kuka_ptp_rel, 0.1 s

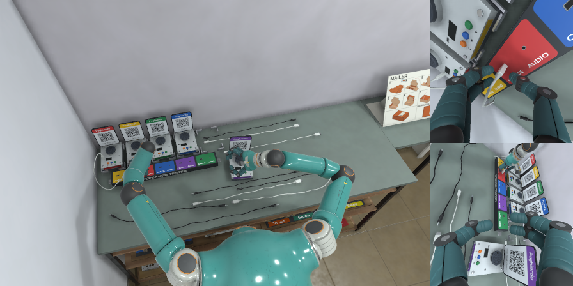R joints 76 65 -41 126 -109 52 -118, 495 -29 245, 45 70 -55, 77 1 64, 25, tips 0 -22 130, 12 20 131, -12 20 131. L joints 108 54 -111 56 -88 66 -116, 669 402 63, 17 37 -91, -78 -52 -36, 24, tips 0 22 145, 12 -21 146, -12 -19 147. Torso joints 438. Base. Camera -212 183 1388, 58 -12 -80, -22 -97 -1

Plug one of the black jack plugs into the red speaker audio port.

R: PTP_REL {A1 -0.74, A2 -0.26, A3 -0.26, A4 0.88, A5 -1.49, A6 -0.09, A7 0.94}
L: PTP_REL {A1 0.71, A2 0.46, A3 0.10, A4 0.50, A5 0.05, A6 0.64, A7 -0.11}
L: GRIP(24.2)
